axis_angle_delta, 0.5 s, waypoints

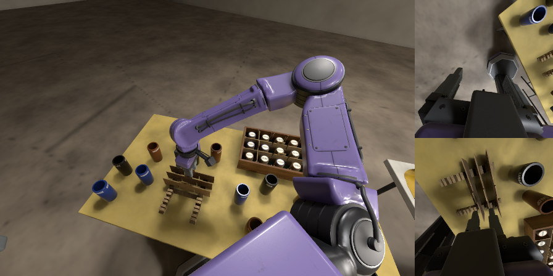R 419 -132 164, 0 0 -100, 63 -78 0, 24. L 379 377 302, 0 0 -100, 0 -100 0, 94. Base. Head -29 49. Camera 119 -38 701, 58 -32 -75, -48 -87 0

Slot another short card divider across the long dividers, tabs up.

right position: -0.1 3.2 -0.9; rotation: 0.08 -0.02 1.00 5.8
left position: 0.0 0.0 0.0; rotation: -0.99 0.12 0.03 0.1
base: 0.0 0.0 0.0
head: 0.1 0.0
